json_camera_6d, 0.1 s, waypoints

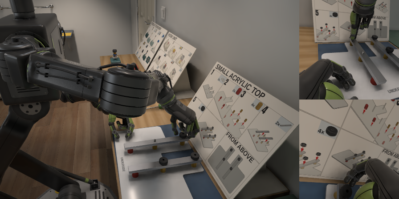R 121 121 802, 0 88 47, 97 12 -22, 32, tips 15 23 125, 24 70 125, 7 70 125, -10 41 65, -22 39 58. L -104 136 844, 16 95 -28, -98 11 -19, 20, tips 15 -29 124, 24 -64 125, 6 -65 125, -10 -40 67, -21 -39 60. Base. Camera 544, 0 -88 -47
{"right": {"position": [0.121, 0.121, 0.802], "rotation": [0.249, -0.456, 0.855, 0.969, 0.119, -0.218], "gripper": 0.032, "thumb": [0.015, 0.023, 0.125], "index": [0.024, 0.070, 0.125], "middle": [0.007, 0.070, 0.125], "ring": [-0.010, 0.041, 0.065], "little": [-0.022, 0.039, 0.058]}, "left": {"position": [-0.104, 0.136, 0.844], "rotation": [0.150, -0.301, -0.942, -0.976, 0.108, -0.190], "gripper": 0.020, "thumb": [0.015, -0.029, 0.124], "index": [0.024, -0.064, 0.125], "middle": [0.006, -0.065, 0.125], "ring": [-0.010, -0.040, 0.067], "little": [-0.021, -0.039, 0.060]}, "base": [0.000, 0.000, 0.000]}

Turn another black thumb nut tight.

{"right": {"position": [0.121, 0.121, 0.801], "rotation": [-0.511, -0.405, 0.758, 0.859, -0.251, 0.446], "gripper": 0.032, "thumb": [0.015, 0.023, 0.125], "index": [0.024, 0.070, 0.125], "middle": [0.007, 0.070, 0.125], "ring": [-0.010, 0.040, 0.066], "little": [-0.022, 0.039, 0.059]}, "left": {"position": [-0.104, 0.140, 0.848], "rotation": [0.160, -0.292, -0.943, -0.976, 0.098, -0.196], "gripper": 0.022, "thumb": [0.015, -0.029, 0.124], "index": [0.024, -0.064, 0.125], "middle": [0.004, -0.069, 0.126], "ring": [-0.010, -0.040, 0.066], "little": [-0.021, -0.039, 0.061]}, "base": [0.000, 0.000, 0.000]}
